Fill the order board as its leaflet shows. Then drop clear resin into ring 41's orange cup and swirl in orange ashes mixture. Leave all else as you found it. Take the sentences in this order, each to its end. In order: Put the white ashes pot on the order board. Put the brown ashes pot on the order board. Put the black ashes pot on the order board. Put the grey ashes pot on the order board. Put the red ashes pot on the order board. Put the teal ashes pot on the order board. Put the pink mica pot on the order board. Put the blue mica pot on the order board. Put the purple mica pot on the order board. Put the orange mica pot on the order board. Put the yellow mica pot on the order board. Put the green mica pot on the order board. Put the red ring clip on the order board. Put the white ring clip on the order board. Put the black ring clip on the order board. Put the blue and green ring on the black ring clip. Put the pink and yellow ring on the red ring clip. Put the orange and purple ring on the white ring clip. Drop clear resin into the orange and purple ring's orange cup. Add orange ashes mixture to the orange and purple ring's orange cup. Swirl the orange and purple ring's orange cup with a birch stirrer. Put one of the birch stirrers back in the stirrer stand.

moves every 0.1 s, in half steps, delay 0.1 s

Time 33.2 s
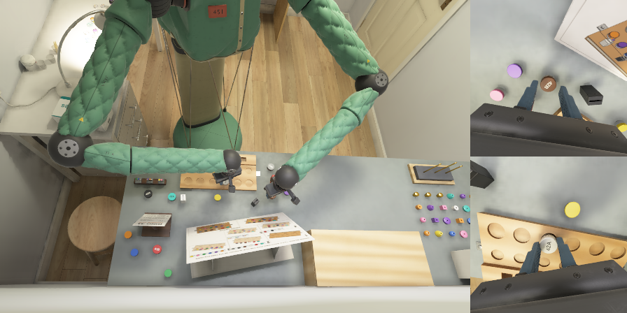C564 R521776345500600499409500458033e402682337 L575777333500600500409500458042e656687424

R500498500
hold
hold
hold
R501500506 L502510501
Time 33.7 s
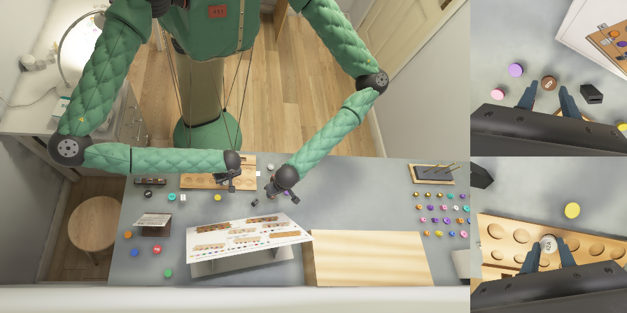C564 R521776345500600499409500458033e402682337 L575776333500600500409500458042e656687424

R500504507 L502520501
R500510507 L501522503
R499514504 L500520500e487510491
R501510503 L502510501
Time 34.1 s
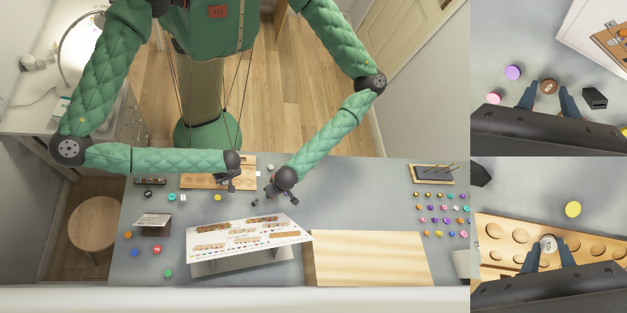C564 R521778346500600499409500458033e402683337 L575781333500600500409500458042e655689424

L502500501
hold
hold
R501496503498500499515 L501496503500500500485
R501496503498500499509
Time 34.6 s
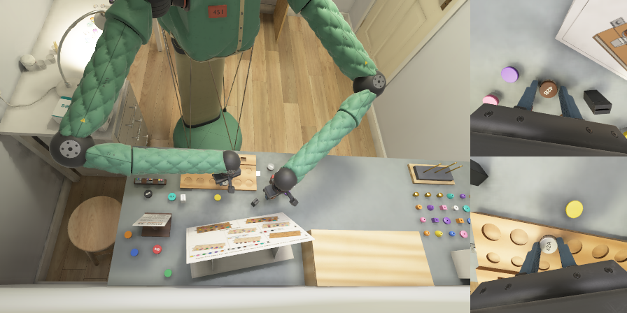C564 R521779345500600499409500459033e402683338 L575782333500600500409500458037e655689424

hold
hold
hold
L501498503498500499493
hold
